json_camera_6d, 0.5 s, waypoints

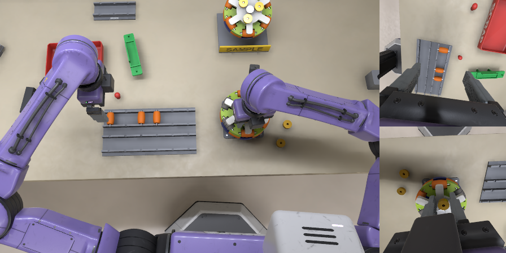R 154 -15 906, 0 29 96, -98 17 -5, 32. L -219 -69 843, 0 28 96, -3 -96 28, 94. Base. Camera 963, 0 -29 -96
{"right": {"position": [0.154, -0.015, 0.906], "rotation": [0.173, 0.944, -0.282, -0.985, 0.165, -0.051], "gripper": 0.032}, "left": {"position": [-0.219, -0.069, 0.843], "rotation": [-1.000, 0.026, -0.008, -0.027, -0.958, 0.284], "gripper": 0.094}, "base": [0.000, 0.000, 0.000]}

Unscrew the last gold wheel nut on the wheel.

{"right": {"position": [0.145, -0.021, 0.907], "rotation": [-0.848, 0.508, -0.151, -0.530, -0.813, 0.243], "gripper": 0.032}, "left": {"position": [-0.219, -0.069, 0.842], "rotation": [-1.000, 0.026, -0.008, -0.028, -0.958, 0.284], "gripper": 0.094}, "base": [0.000, 0.000, 0.000]}
